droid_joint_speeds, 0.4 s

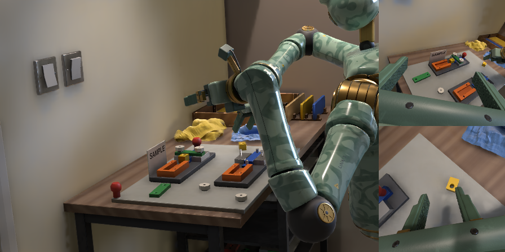R joints 123 36 -111 124 -151 113 84, 520 -195 946, 51 -33 -80, -55 -84 0, 45. L joints 21 53 41 141 -112 89 -22, 423 294 1134, 76 -60 -27, -62 -78 0, 110. Torso joints 231. Base. Camera -116 1630 1394, 40 -89 -22, -92 -40 -7

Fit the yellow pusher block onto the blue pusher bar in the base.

[0.01, -0.25, -0.10, -0.48, 0.15, 0.39, 0.41, 0.59, 0.02, 0.02, 0.01, 0.00, 0.01, 0.01, 0.01, 0.00, -0.006, 0.000, 0.000, 0.000]
